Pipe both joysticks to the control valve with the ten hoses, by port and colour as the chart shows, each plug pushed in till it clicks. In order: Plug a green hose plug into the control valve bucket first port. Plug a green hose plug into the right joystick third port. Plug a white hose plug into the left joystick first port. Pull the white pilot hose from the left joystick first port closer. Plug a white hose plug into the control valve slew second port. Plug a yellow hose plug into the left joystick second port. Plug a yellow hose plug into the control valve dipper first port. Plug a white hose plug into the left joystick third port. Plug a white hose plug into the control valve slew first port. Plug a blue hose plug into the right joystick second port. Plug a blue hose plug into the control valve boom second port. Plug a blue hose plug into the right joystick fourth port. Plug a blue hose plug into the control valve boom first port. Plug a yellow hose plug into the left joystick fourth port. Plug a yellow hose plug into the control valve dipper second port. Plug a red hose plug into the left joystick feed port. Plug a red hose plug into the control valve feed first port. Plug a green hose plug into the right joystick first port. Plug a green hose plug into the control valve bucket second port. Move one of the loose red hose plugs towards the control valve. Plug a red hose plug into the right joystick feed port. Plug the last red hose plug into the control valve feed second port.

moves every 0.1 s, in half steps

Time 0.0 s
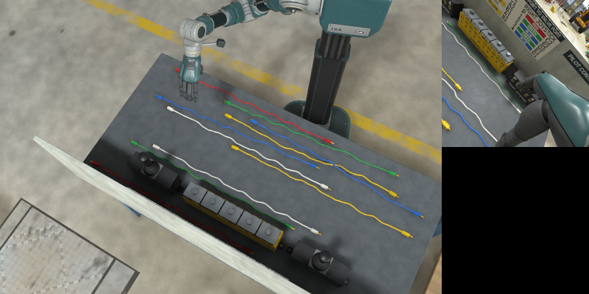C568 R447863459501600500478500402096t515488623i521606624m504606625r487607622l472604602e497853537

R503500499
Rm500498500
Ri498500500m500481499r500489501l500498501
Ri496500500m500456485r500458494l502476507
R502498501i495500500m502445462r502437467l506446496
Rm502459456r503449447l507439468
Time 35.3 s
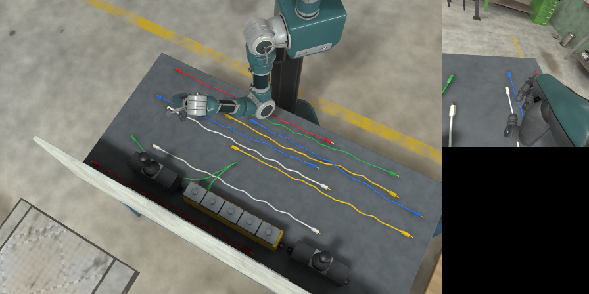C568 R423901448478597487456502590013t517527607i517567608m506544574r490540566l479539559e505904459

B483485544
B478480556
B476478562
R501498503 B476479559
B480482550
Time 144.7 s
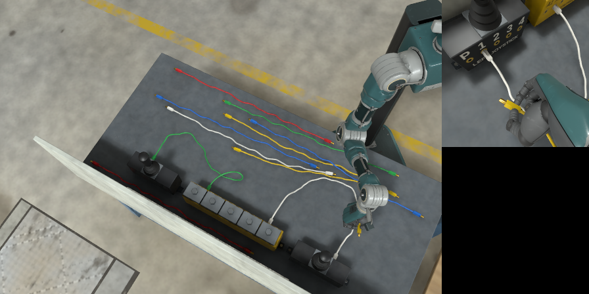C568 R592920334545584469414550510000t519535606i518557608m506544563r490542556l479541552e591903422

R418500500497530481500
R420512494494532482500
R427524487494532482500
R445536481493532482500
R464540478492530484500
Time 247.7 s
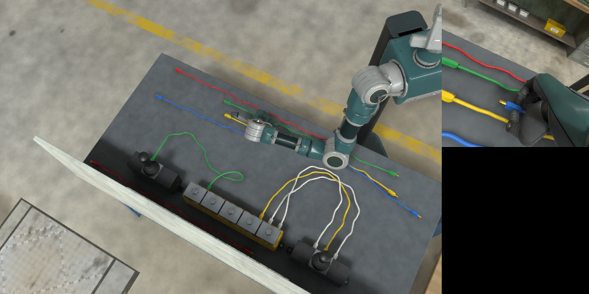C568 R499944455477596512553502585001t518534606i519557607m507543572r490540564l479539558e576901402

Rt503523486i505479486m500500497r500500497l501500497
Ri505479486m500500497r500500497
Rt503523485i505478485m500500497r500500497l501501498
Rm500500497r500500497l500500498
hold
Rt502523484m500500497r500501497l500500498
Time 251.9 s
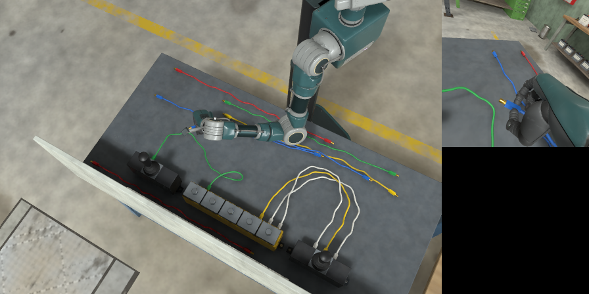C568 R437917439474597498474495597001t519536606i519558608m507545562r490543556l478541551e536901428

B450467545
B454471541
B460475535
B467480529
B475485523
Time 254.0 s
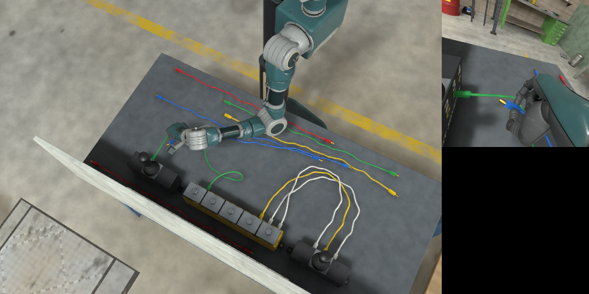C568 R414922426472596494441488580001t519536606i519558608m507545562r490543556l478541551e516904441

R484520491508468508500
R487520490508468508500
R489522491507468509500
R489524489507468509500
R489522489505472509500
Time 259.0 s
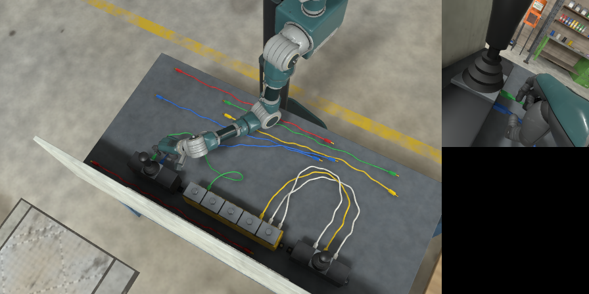C568 R405925413467594492415474547014t517527606i518567608m507544573r490540563l478540556e511905449

R551462513497482497500r500500502
R559476505498472495500m500499501l500500502e530508547
R564490499496466494500r500500502e531508556
R564496497496464494500l500500502
R565496495497466492500e540504539
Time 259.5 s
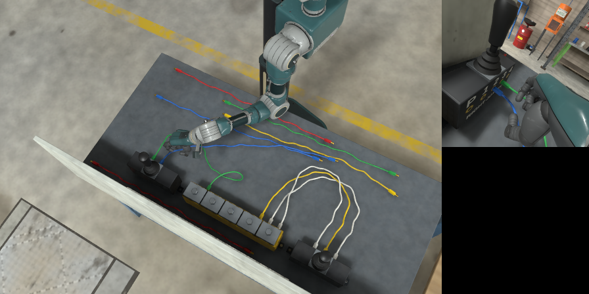C568 R421919413475595482405480525013t517528606i518567608m507543574r490540566l478539559e521907462

R564494497497466492500e549500517
R567494496497464492500e556498502
R567496496499464493500e555496497
R564496497499466491500e551496493
R564496497499466491500e545494491
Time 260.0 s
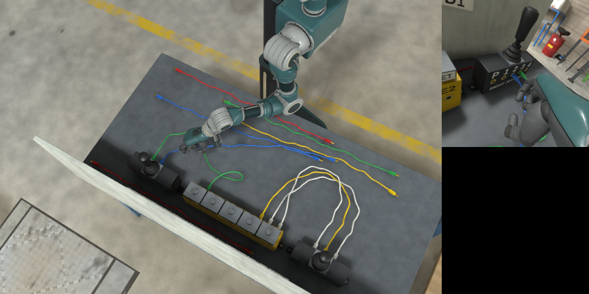C568 R439918412489596474401487494012t517528606i518567608m507543574r490540566l479539559e535907464

R564494497499466491500e544492488
R562494496500470494500e545490480
R555496497500476496500e543490475
R536498498500486496500e527494481
Re508498492
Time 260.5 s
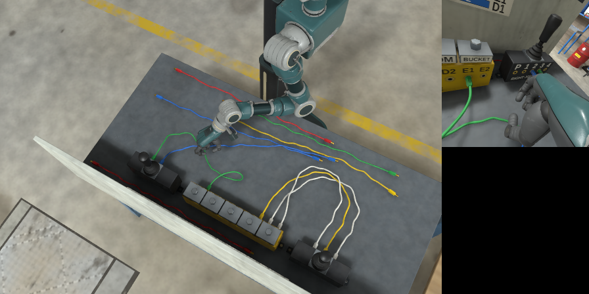C568 R453917411500596473405492470012t517528606i518567608m507543574r490540566l479539559e546904460

hold
R498500504500500500500
B500501499
B497504490
B491509473
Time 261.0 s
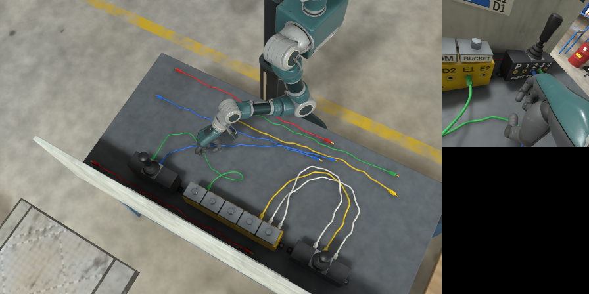C568 R453917412500596473405492471012t517528606i518567608m507543574r490540566l479539559e546904460

B484515455
R500498506 B479520443
B477522437
B479522439
B482519448
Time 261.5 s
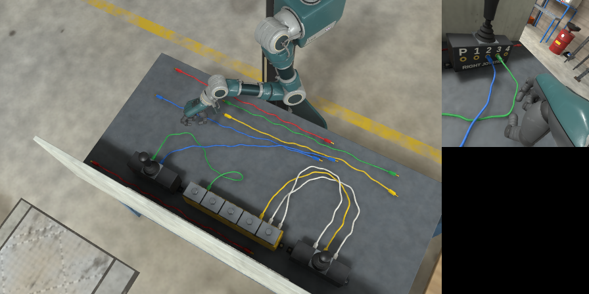C568 R438916443496596473401492488012t517528606i518567608m507543574r490540566l479539559e538904475

B487513463
B494506481
hold
hold
hold
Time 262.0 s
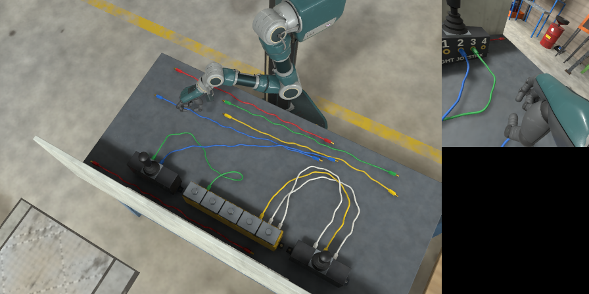C568 R433917458493596474400492497012t517528606i518567608m507543574r490540566l479539559e535904480

hold
hold
hold
hold
hold
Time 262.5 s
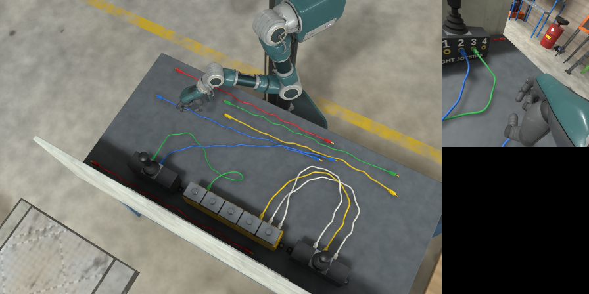C568 R433917458493596474400492497012t517528606i518567608m507543574r490540566l479539559e535904480

R505500487500492500500e499498482
R511502470500486500500e501496472
R515504448501480498500e499498487
R522506431501474498500
R525506419501472498500
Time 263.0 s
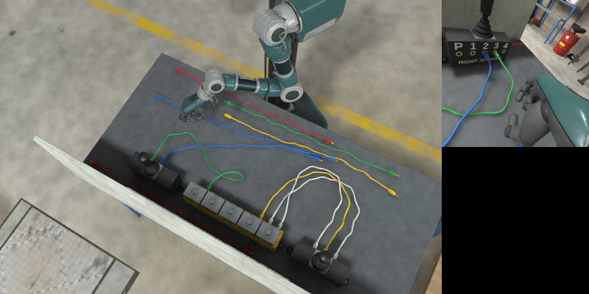C568 R437918446499596474402493481012t517528606i518567608m507543574r490540566l479539559e536904477

R529506410498472499500
R531506407498474499500
R536508409500474500500
R544506412501474498500
R550504417501472498500
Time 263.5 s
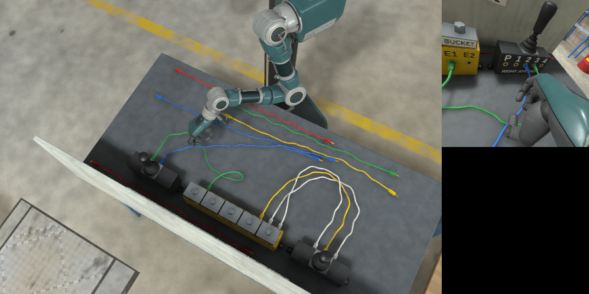C568 R447920422506597475410495457012t517528606i518567608m507543574r490540566l479539559e537902472

R557502422500472500500e517492481
R565502428500474500500e522492490
R574502433499474497500e509502521
R579500440499472497500e488514549
R583500448501472498500e474520563
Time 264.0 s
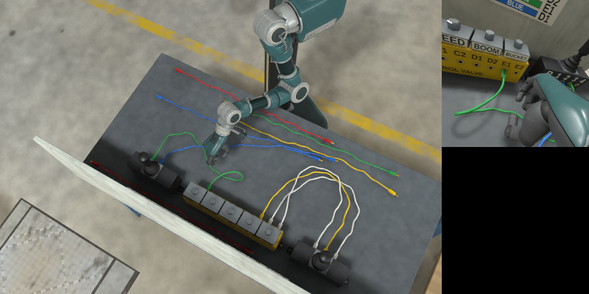C568 R466920403513597478423496436012t517528606i518567608m507543574r490540566l479539559e540902475

R585498453501474498500e465518561
R590498457501474498500e459516556
R592496463499472497500e452514551
R596496469499472497500e446514547
R595492475498472499500e438510539
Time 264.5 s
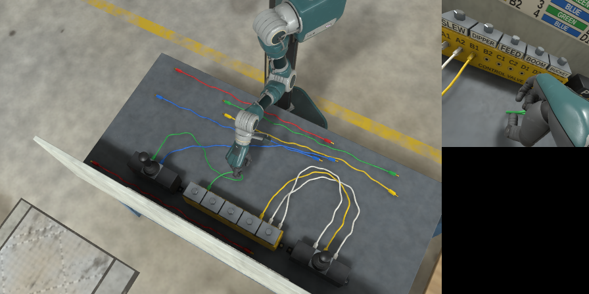C568 R491920393519597483441497419012t517528606i518567608m507543574r490540566l479539559e529906489

R597492482501472498500e432508532
R599490487501472498500e427504524
R599490492501474498500e423502513
R596490495501474498500e421498501
R581490497501476498500e426496490
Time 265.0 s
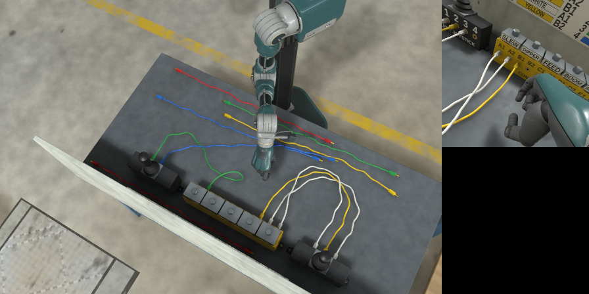C568 R516918391522597489462498407012t517528606i518567608m507543574r490540566l479539559e511907494

R564492499501480498500e435494484
R537496500e458496487
hold
hold
hold
hold
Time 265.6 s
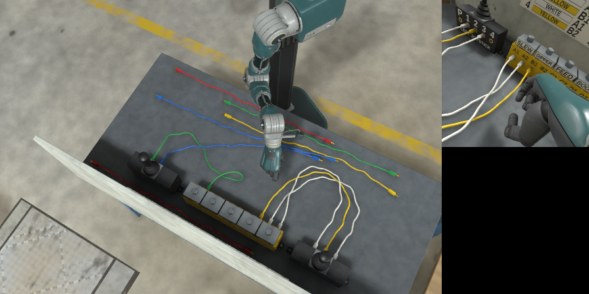C568 R523917390524597491468499405012t517528606i518567608m507543574r490540566l479539559e502906491

hold
R499496502
hold
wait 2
B501501497
B504503487
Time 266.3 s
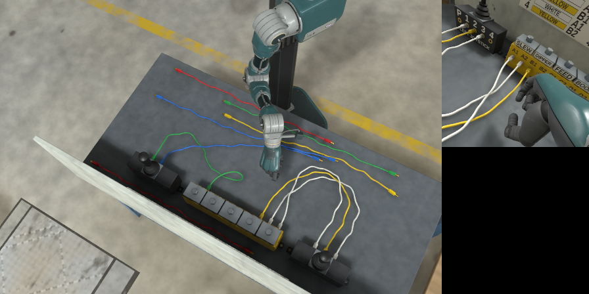C568 R522917390524597491468499405012t517528606i518567608m507543574r490540566l479539559e502906491

B508507472
B512511457
B515514445
B518516436
B519518430
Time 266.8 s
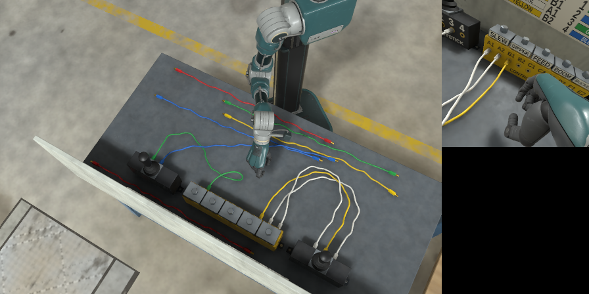C568 R507917393522597486451499413012t517528606i518567608m507543574r490540566l479539559e506906495

B520519426
B521519425
B521518427
B519516433
B516514443
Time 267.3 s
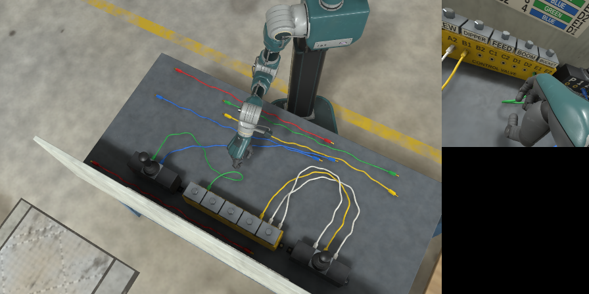C568 R487917402517597481430499429012t517528606i518567608m507543574r490540566l479539559e513906501

B512512454
B508508467
B505505481
hold
hold
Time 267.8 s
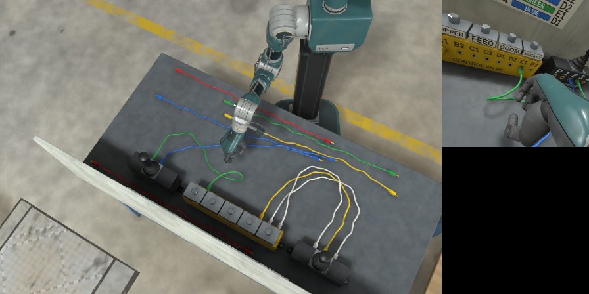C568 R481917406516597480424499435012t517528606i518567608m507543574r490540566l479539559e516906503

hold
hold
hold
R519500501500496500500e486496513
R536500502500492500500e472492525
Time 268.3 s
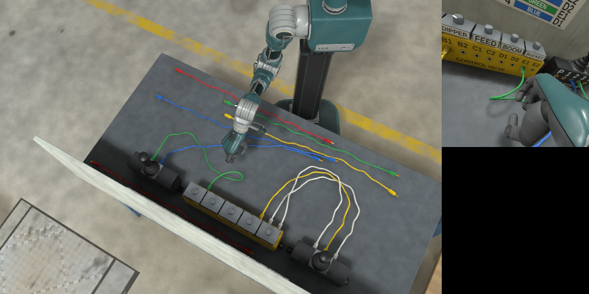C568 R484917406516597480425499434012t517528606i518567608m507543574r490540566l479539559e515906504

R554502505500488500500e464490535
R571502506500486500500e457488536
R590504508500486500500e472490530
R601504508500486500500e499496519
R606504506500486500500e497496512
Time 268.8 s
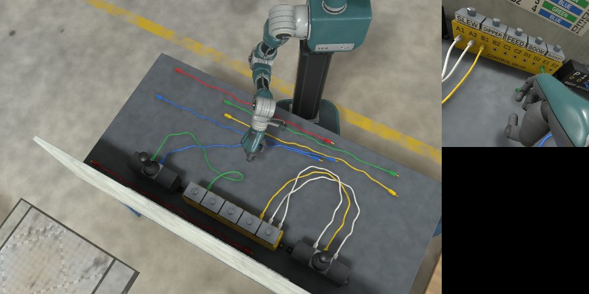C568 R505918408518597482434499425012t517528606i518567608m507543574r490540566l479539559e509904511

R606506506501486498500e503498508
R604506507501486498500e500500500
R604506507501486498500e500502494
R604504507500484500500e508504490
R606504506500484500500e503504482
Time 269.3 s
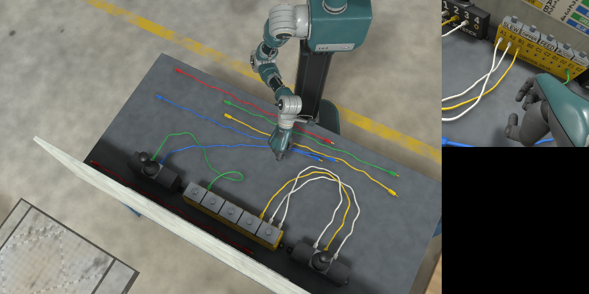C568 R533919410520597485444499417012t517528606i518567608m507543574r490540566l479539559e510904511

R606506506501486498500e504506476
R604506507501486498500e501506468
R604506507501486498500e510508465
R602508506500486500500e506506459
R597526506501486498500e508504466
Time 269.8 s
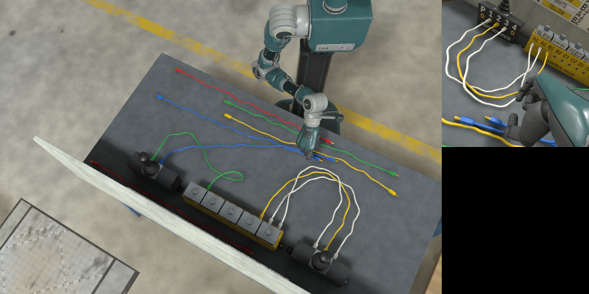C568 R560921411522597488455499411012t517528606i518567608m507543574r490540566l479539559e512906502

R585544505501484498500e504502476
R559558503501484498500e497500492
R532562502500486500500e488498503
R514552502500488500500e482496506
R506536502498490499500
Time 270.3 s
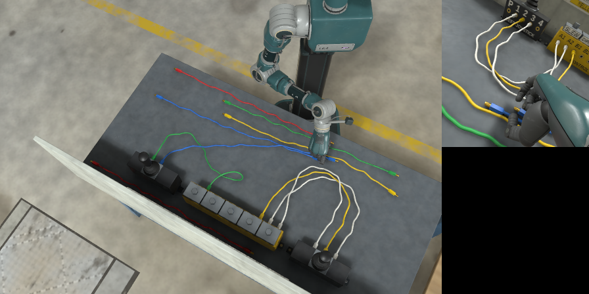C568 R571935412524597492467500406012t517528606i518567608m507543574r490540566l479539559e511906499

R502516501
R501506503
hold
hold
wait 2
R513498499t500501499i500498499
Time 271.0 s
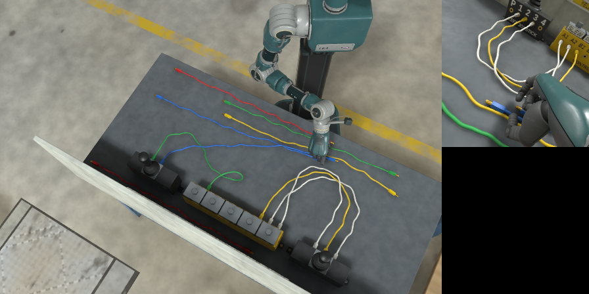C568 R571937412524597491468499405012t517528606i518567608m507543574r490540566l479539559e510905500

R525498497t501505499i501495498m500500498r500501498l500500499
R528504496503502499500t500502499i500498499m499500500r500501500l501500500e517504485
R524514499503504499500t500505499i500496499m500500498r500501498l500500499e507502483
R515520500t500498501i500502501m500500501r500500501l500500501e498502484
R507522499500502500500i500502501e492500488
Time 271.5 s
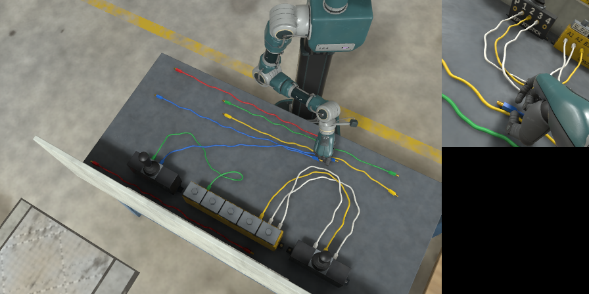C568 R577939412525597492466501406006t517532605i518563607m506543573r490541565l479539559e513906496

R500514494e492498488
R497504486
R496500483
R496500483
R499502491
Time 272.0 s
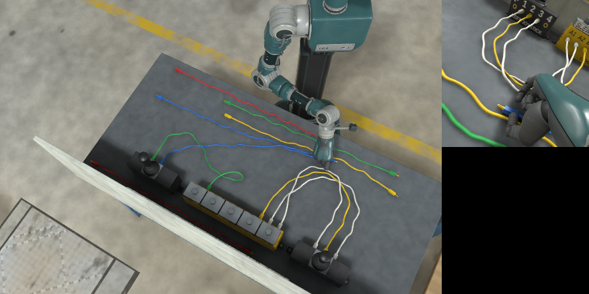C568 R576941408525597492466501406010t518529606i518565607m506543574r490540566l479539560e512906493

R500504500
hold
R501502503
hold
hold
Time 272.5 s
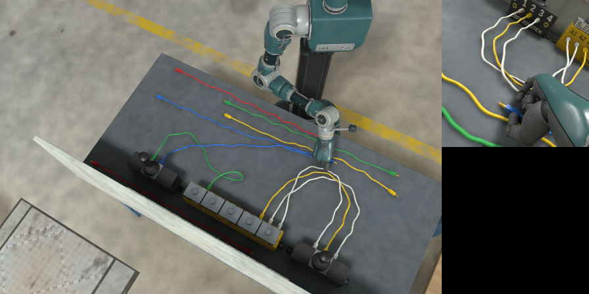C568 R576942408525597492466501406011t518529606i518565607m506543574r490540566l479539560e512906493

hold
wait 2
R503502503497500501500
R503506503497502501500
R503508503
R503506503
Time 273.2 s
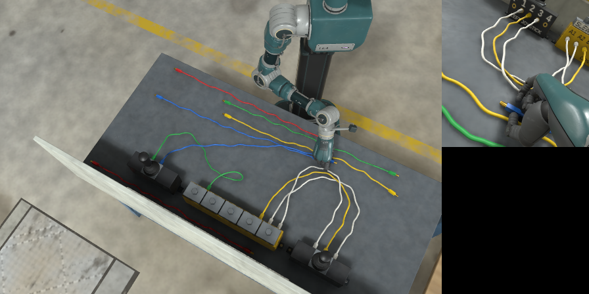C568 R576942408524597491465500406010t517529606i518565607m506543574r490540566l479539560e513906494

R502500501
R502498501
hold
hold
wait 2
Rt500504500i500496500
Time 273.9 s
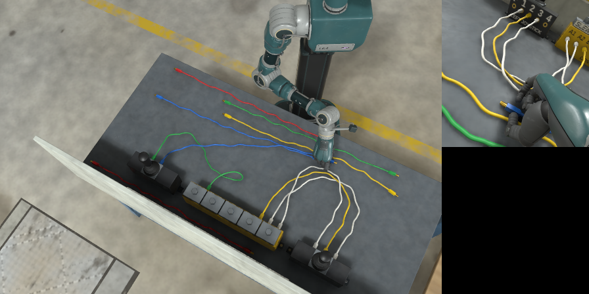C568 R576942408524597491465500406010t518529606i518565608m506543574r490540566l479539560e513906494

R501502503500498500500t500505500i500495500
R501502503503498499500
R502500501505500498500i501495500
Ri501495500
Rt500502500i501495500
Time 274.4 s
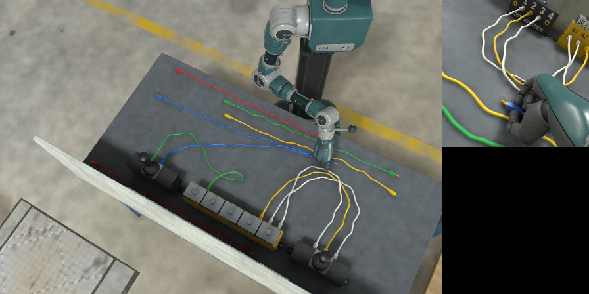C568 R576942408525596493465502406002t518533607i519558608m506543574r490540566l479539560e513906493

Rt500502498i500497498
Rt501512493i502489493m500500498r500500497l500500498
Rt503520487i504482486m500500497l501500497
Rt503523486i505480485m500500497
Rt503521488i504481487m500500497r500500497l501501497
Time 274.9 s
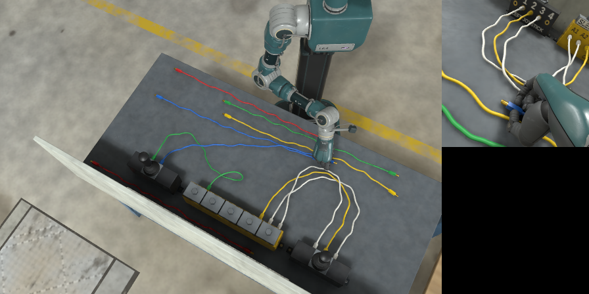C568 R576942408525596493465503406001t518534606i518557607m507543571r490540563l479539557e513906493

Rt502516491i503484491m500500497
Rt501512494i502488494m500500497r500500497l500500498
Ri502489494m500500497r500500497l500500498
Rt501512493m500500497l500500498
Rm500500497r499501497l500501498
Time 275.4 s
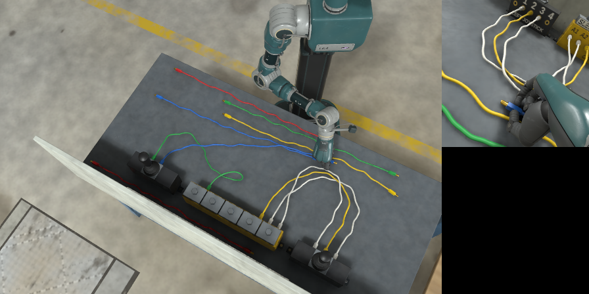C568 R576942408525596493465503406001t517534607i518557608m507543567r491540559l479540554e513906493

hold
R501492503m500501498l500501498
R501484503
R497470501499510502500m500501498r500501499e497500488
R491458501497520501500e497498481
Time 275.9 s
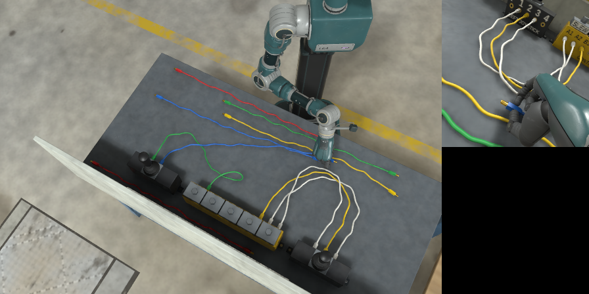C568 R576938408525597491461502408002t517534607i518557608m507544563r490542557l478541551e513906492

R477444499495528502500t502513493i503488493m500501499r500501499e505500489
R461438499495532502500t502515491i503486491r500501499e523504507
R443444496494536504500t502517490i503485490
R427456493496536505500t502519488i504483488
R415468490496536505500t503521486i504481486
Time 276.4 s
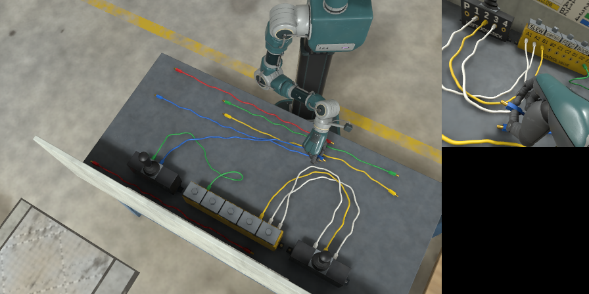C568 R561924406518596481435497424002t517534607i519557608m507545563r490543556l478541551e515907493

R411478491496536505500t503523484i504479484
R411484491496536505500t503524483i505478483e483496504
R411486491496536505500e483496499
R410488488495536507500e486498498
R411494491497536507500t503520486i504481486r500501499l500501499e489498495
